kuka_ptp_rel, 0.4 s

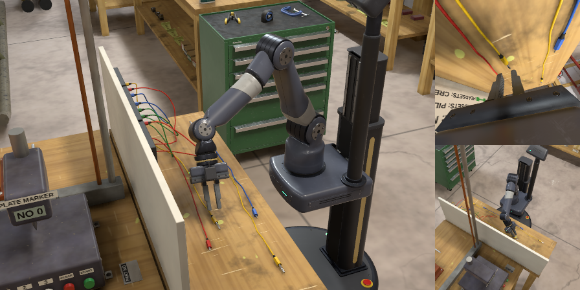R joints -20 32 83 39 56 -84, 507 283 57, 6 57 -82, -99 11 0, 18. Torso joints 426. Base. Camera 890 1478 1051, -27 -80 -53, -94 33 -3

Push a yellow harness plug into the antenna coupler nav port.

PTP_REL {A1 0.33, A2 1.27, A3 -0.90, A4 0.27, A5 1.36, A6 -2.67}
